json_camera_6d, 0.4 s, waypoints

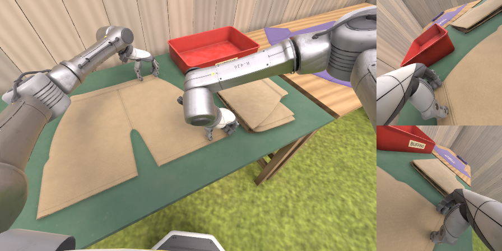R 106 25 643, 0 62 79, 82 -46 36, 53, tips 13 16 134, 25 86 135, 6 86 135, -11 86 131. L -192 -237 845, 0 62 79, -82 45 -35, 54, tips 13 -16 134, 25 -86 135, 6 -86 135, -11 -86 131. Base. Head 6 52. Camera 540, 0 -62 -79
{"right": {"position": [0.106, 0.025, 0.643], "rotation": [-0.578, -0.641, 0.505, 0.816, -0.455, 0.356], "gripper": 0.053, "thumb": [0.013, 0.016, 0.134], "index": [0.025, 0.086, 0.135], "middle": [0.006, 0.086, 0.135], "ring": [-0.011, 0.086, 0.131]}, "left": {"position": [-0.192, -0.237, 0.845], "rotation": [0.576, 0.644, -0.504, -0.818, 0.455, -0.353], "gripper": 0.054, "thumb": [0.013, -0.016, 0.134], "index": [0.025, -0.086, 0.135], "middle": [0.006, -0.086, 0.135], "ring": [-0.011, -0.086, 0.131]}, "base": [0.000, 0.000, 0.000], "head": [0.099, 0.900]}

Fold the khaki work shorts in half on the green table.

{"right": {"position": [0.106, 0.026, 0.645], "rotation": [-0.578, -0.641, 0.505, 0.816, -0.455, 0.356], "gripper": 0.053, "thumb": [0.013, 0.016, 0.134], "index": [0.025, 0.085, 0.135], "middle": [0.006, 0.085, 0.135], "ring": [-0.011, 0.086, 0.131]}, "left": {"position": [-0.192, -0.235, 0.847], "rotation": [0.576, 0.644, -0.504, -0.818, 0.455, -0.353], "gripper": 0.054, "thumb": [0.013, -0.016, 0.134], "index": [0.025, -0.086, 0.135], "middle": [0.006, -0.085, 0.135], "ring": [-0.011, -0.086, 0.131]}, "base": [0.000, 0.000, 0.000], "head": [0.098, 0.900]}
